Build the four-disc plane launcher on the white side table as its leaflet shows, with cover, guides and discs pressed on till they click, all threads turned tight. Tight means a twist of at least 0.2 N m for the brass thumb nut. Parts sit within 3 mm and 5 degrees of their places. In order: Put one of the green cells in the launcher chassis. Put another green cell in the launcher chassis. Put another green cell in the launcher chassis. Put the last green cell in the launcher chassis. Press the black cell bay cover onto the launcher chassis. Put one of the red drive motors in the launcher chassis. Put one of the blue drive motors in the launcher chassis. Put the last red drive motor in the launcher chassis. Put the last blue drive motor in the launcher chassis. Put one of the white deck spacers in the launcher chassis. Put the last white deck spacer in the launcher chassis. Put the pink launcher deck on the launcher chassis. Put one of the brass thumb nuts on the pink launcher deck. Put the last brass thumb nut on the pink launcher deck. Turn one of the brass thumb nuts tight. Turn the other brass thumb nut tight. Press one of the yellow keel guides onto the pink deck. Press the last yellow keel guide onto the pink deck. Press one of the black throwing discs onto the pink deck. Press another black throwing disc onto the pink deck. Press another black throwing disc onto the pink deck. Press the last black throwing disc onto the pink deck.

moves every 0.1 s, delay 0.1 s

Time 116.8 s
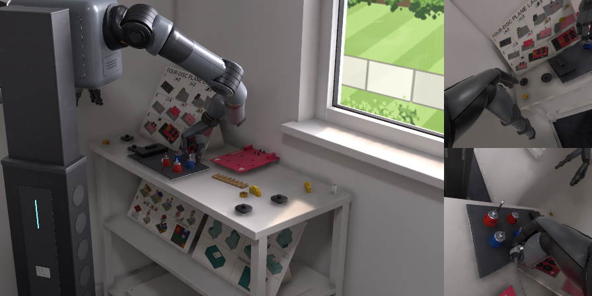C519 R476693790499600501401499516012t516531623i525559625m506560625r487541560e506603714 L379654815500600499436499423096t517513622i529394623m506393625r482393621e303627736

Rt500497500i500503500m500503500
Rt500494500i501508500m500506500r500499502
Rt500496500m500506500r500499504
Rr500499505
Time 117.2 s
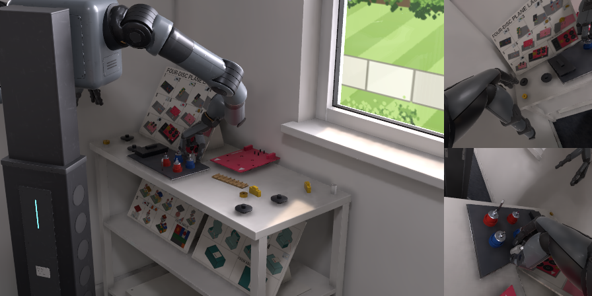C519 R476693790499600501401499516022t516527623i525564625m506565624r487541561e506603714 L379654815500600499436499423096t517513622i529394623m506393625r482393621e303627736

Rm500502500r500500504
R500495500r500500503
R500486500
R502475499500502500500
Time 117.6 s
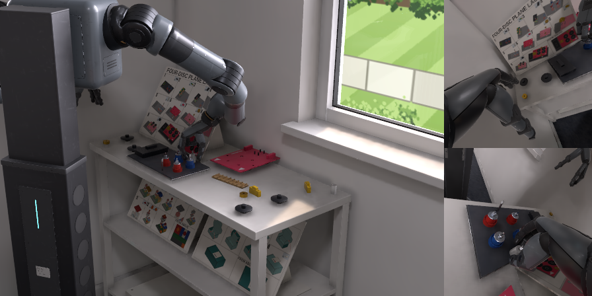C519 R476692790499600501401499516026t516525623i525568625m506568624r487540566e506603714 L379654815500600499436499423096t517513622i529394623m506393625r482393621e303627736

R506466497500505499500
R514467491502512498500t500498500i500502500m500502500
R525478484504522497500
R533489478505529497500e508478451
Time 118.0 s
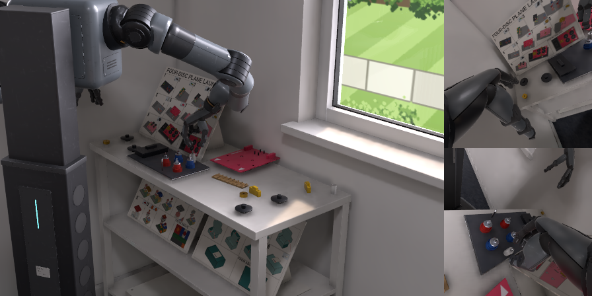C519 R480679788502600503404501529028t516525623i525569625m506569624r487540567e512595707 L379655815500600499436499423096t517513622i529394623m506393625r482393621e303627735

R536495476506531497500
R535498477506531498500
R535500478507531498500
R534500479508530498500
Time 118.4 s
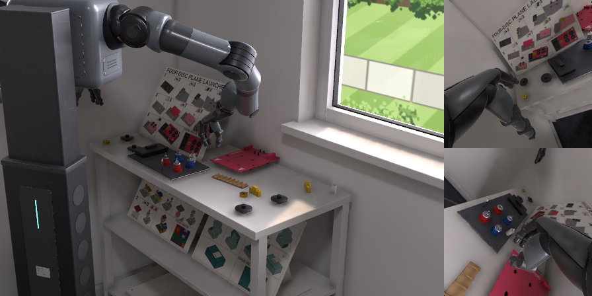C519 R496677778508599508428500569030t516523623i526570625m506570624r487540567e514585687 L379654815500600499436499423096t517513622i529394623m506393625r482393621e303627735

R534501479508530498500
R535501478509530498500
R535501478510530499500
R535501477510530499500
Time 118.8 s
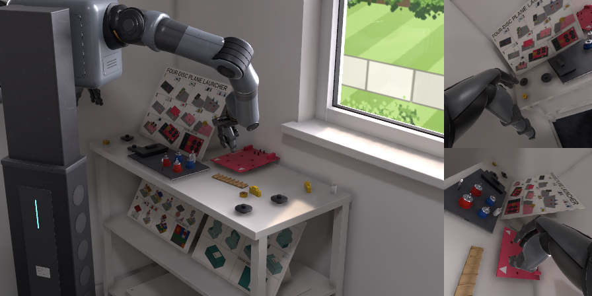C519 R510677771515598514460493591030t516523623i526570625m506570624r487540567e511580672 L379654815500600499436499423096t517513622i529394623m506393625r482393621e303627735

R536501477510531499500
R536501477511530500500
R536502477511530501500
R536502477512530501500
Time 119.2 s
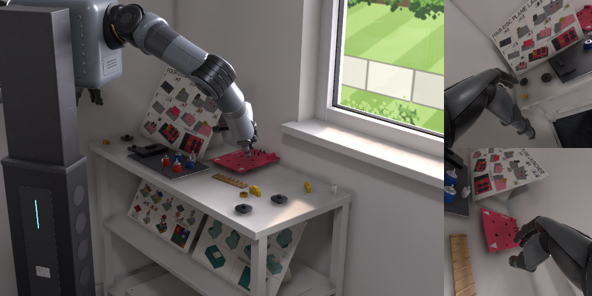C519 R526677761522596520504479598030t516523623i526570625m506570624r487540567e498589656 L379654815500600499436499423096t517513622i529394623m506393625r482393621e303627735

R536502478513530501500e454539484
R535502477513530501500e454540493
R535501478513529502500e454540502
R534502478514528503500e455540510
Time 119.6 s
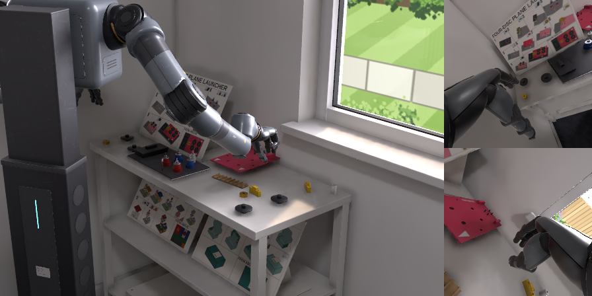C519 R544677749530592526550462578030t516523623i526570625m506570624r487540567e480604649 L379654815500600499436499423096t517513622i529394623m506393625r482393621e303627735

R534502480514528503500e460538518
R534502480514528504500
R534501480515527504500
R534502479516527504500
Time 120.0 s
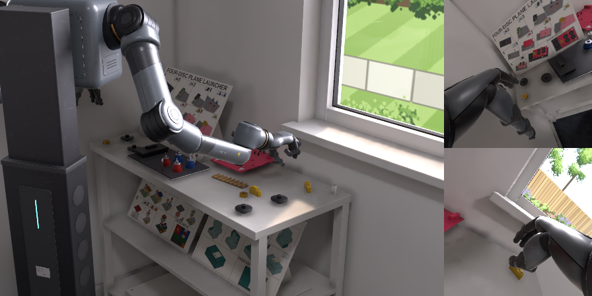C519 R559677740536588531578453542030t516523623i526570625m506570624r487540567e464619655 L379654815500600499436499423096t517513622i529394623m506393625r482393621e303627735

R534502479517527505500
R533502480517526506500e494519533
R533503481517526506500e502514532
R533504481517525506500
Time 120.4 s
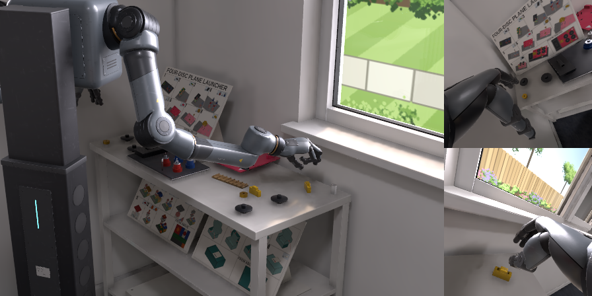C519 R572678731542583536589454503030t516523623i526570625m506570624r487540567e457629668 L379654815500600499436499423096t517513622i529394623m506393625r482393621e303627735

R532505482516523506500
R526508486514519505500
R517512492509513503500
R508511497505507502500
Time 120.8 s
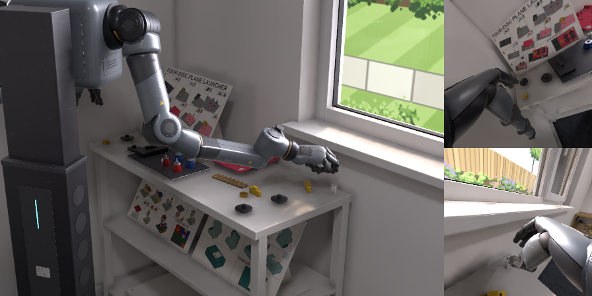C519 R586681723548578540586468461030t516523623i526570625m506570624r487540567e461632680 L379654815500600500436499423096t517513622i529394623m506393625r482393621e303627735

R503506500
hold
hold
hold
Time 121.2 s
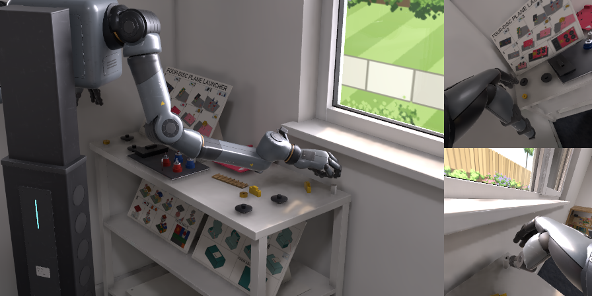C519 R587684722548578541585470457030t516523623i526570625m506570624r487540567e462633685 L379654815500600499436499423096t517513622i529394623m506393625r482393621e303627735

hold
hold
R499499502
hold
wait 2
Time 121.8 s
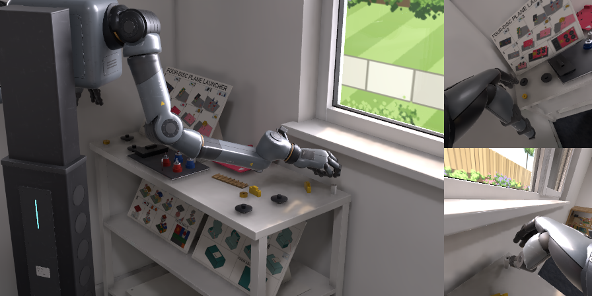C519 R587683723548578541585470457030t516523623i526570625m506570624r487540567e462633686 L379654815500600499436499423096t517513622i529394623m506393625r482393621e303627735

R504509504497500504500
R509519508494500508500
R513523511491500511500
R513525511490500512500
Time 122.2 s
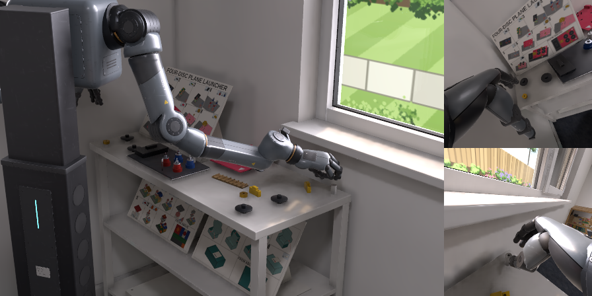C519 R588686724545581538586472458030t516523623i526570625m506570624r487540567e466632687 L379654815500600499436499423096t517513622i529394623m506393625r482393621e303627735

R510519509490500512500e529490512
R506513505491500511500e524490509 L499500500
R504507502492500510500e517492508
R502504500493500508500 L500500500
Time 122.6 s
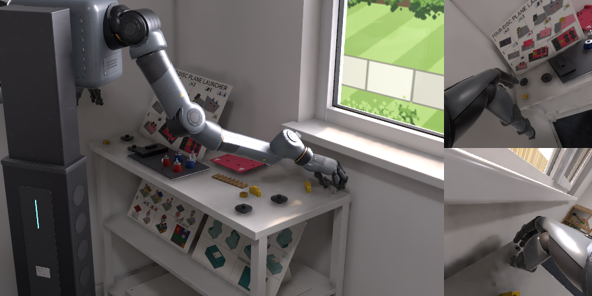C519 R592696728530591527590481461030t516523623i526570625m506570624r487540567e478628692 L379654815500600499436499423096t517513622i529394623m506393625r482393621e303627735

R501502501495500506500
R500502501497500504500
R500500501498500502500
hold
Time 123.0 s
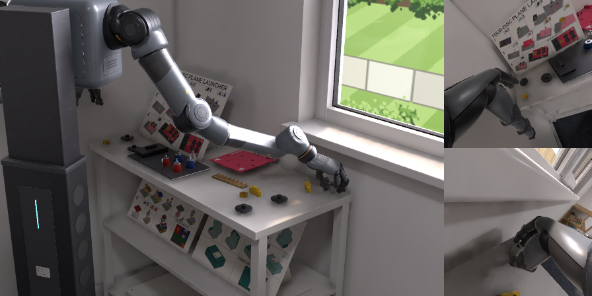C519 R592698728520596519592488463030t516523623i526570625m506570624r487540567e482627694 L379654815500600499436499423096t517513622i529394623m506393625r482393621e303627736

hold
Rt501503500i500496500m500498500
Rt501509500i499491500m500492500
Rt500512500i499488500m500489500
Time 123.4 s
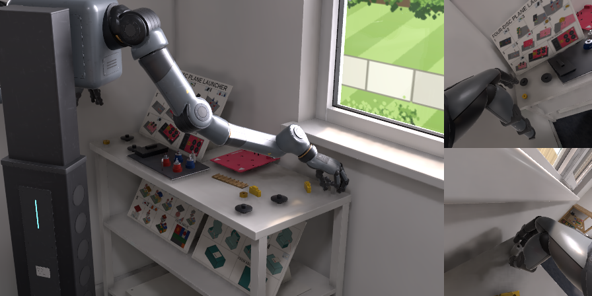C519 R592698728519597518592489463029t516524623i526569625m506570624r487540567e482627695 L379654815500600499436499423096t517513622i529394623m506393625r482393621e303627736

R500500501t500510500i499494500m500490500 L499500500
Rt500504500i500495499m500495500
Rt501501499m500500499
Rt501505498i500495498m500499498r500500498
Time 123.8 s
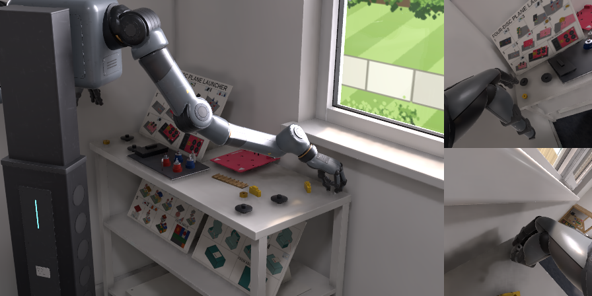C519 R592698729519597518592488463011t517533624i525560625m506560625r487540567e482627695 L379654815500600499436499423096t517513622i529394623m506393625r482393621e303627735

Rt501504498i500497499m500499499r500500497
Rt500505499m500498500
Ri500497500r500500497
Rr500500497
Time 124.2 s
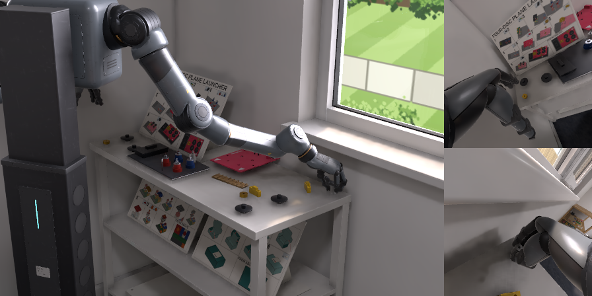C519 R592698729519597518592489463011t517533623i525559624m506560624r487540564e482627695 L379654815500600499436499423096t517513622i529394623m506393625r482393621e303627735

hold
R500500499 L501500500
Rt501505499m500498499r500501499
R500500499502500498500r500501499
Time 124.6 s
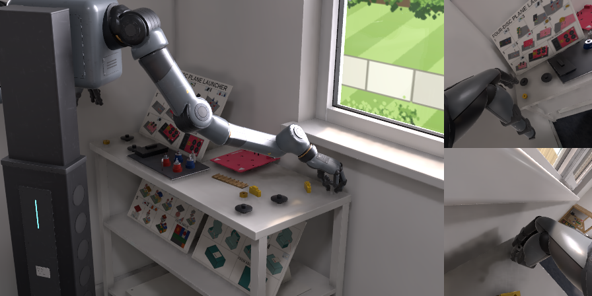C519 R592698729519597518592489463010t516533624i525559625m506560625r487540561e482627695 L379654815500600499436499423096t517513622i529394623m506393625r482393621e303627736

R499498499504500496500
R496493498507500491500r500501499
R493487496511500486500
R486473490514500482500t501506498
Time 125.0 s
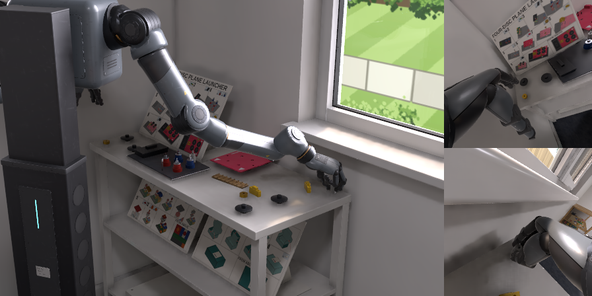C519 R592696728526594523591484462010t516533624i525559625m506560624r487541560e479628692 L379655815499600499436499423096t517513622i529394623m506393625r482393621e303627736

R479460486515499481500i500496498m500498499r500500499
R469459492509496487500
R461467504501493494500r500500499e464499466
R452480515495490499500e470494465
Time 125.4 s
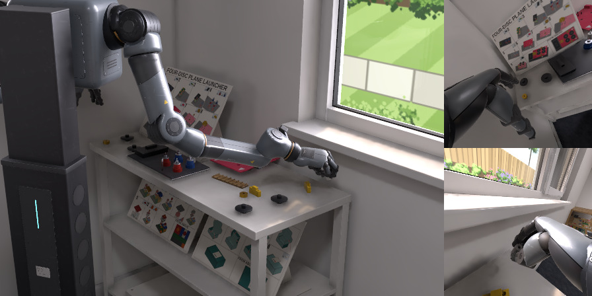C519 R586684724545581538587471459010t517533623i525559625m506560624r487542559e462632681 L379654815499600499436499423096t517513622i529394623m506393625r482393621e303627736

R445492520492487501500e477489461 L500500500
R442498521492485502500e480486463
R441500520492485502500e480486470
R441500520492485502500e480487476
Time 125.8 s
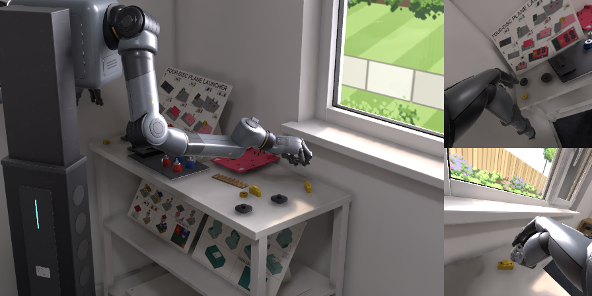C519 R562676731539584538592467478010t516533623i525559624m506560624r487542559e451628665 L379654815499600499436499423096t517513622i529394623m506393625r482393621e303627736

R441501521492485502500e482487478
R442500521493485503500e485487479
R442500520493485503500e488487481
R442500520493484503500e490486482
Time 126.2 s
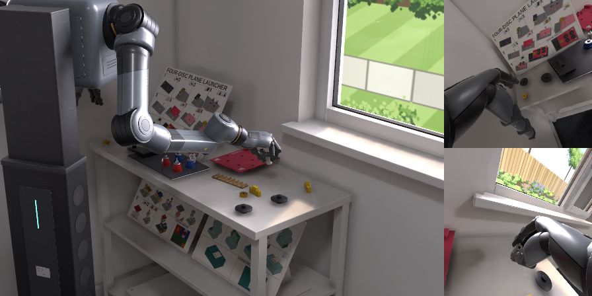C519 R541676739531588535595468499010t516533623i525559624m506560624r487542559e443623656 L379654815500600499436499423096t517513622i529394623m506393625r482393621e303627735

R442500520494484503500e493487484
R441500520495484503500e496488485
R442501520495484503500
R442501520495484504500
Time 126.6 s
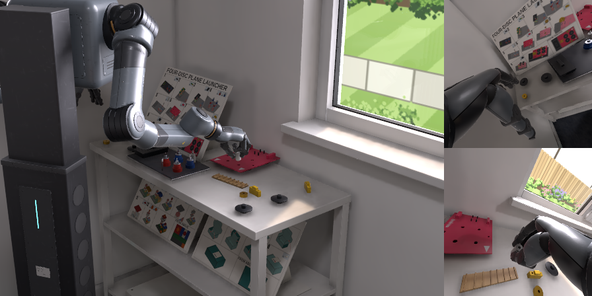C519 R513676748519593533593472525010t516533623i525559624m506560624r487542559e439618650 L379655815500600499436499423096t517513622i529394623m506393625r482393621e303627735

R442500520495483504500e503493492
R442500520496483504500e506494494
R441500520497484504500e507497497
R442500520497484504500e507501500
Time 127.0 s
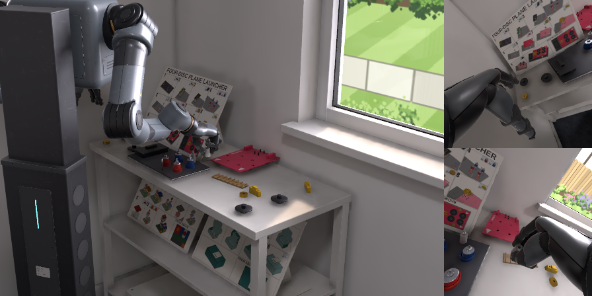C519 R488676757507595529585479548010t516533623i525559624m506560624r487542559e439615647 L379654815500600499436499423096t517513622i529394623m506393625r482393621e303627736

R443500520498484504500e508504503
R446501519498484504500
R452502517499486503500
R464505513499490503500
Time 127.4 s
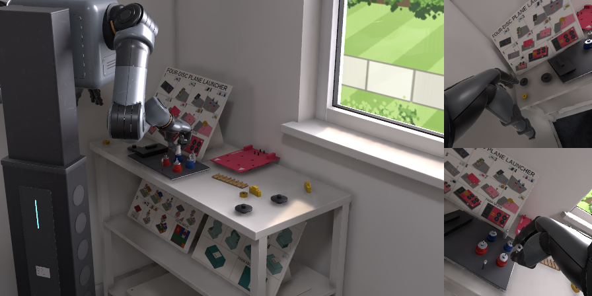C519 R463676765496596526572485567010t516533623i525559624m506560624r487542559e442617648 L379654815500600499436499423096t517513622i529394623m506393625r482393621e303627735

R476508508499493502500
R489506503500496501500
R497502501
hold
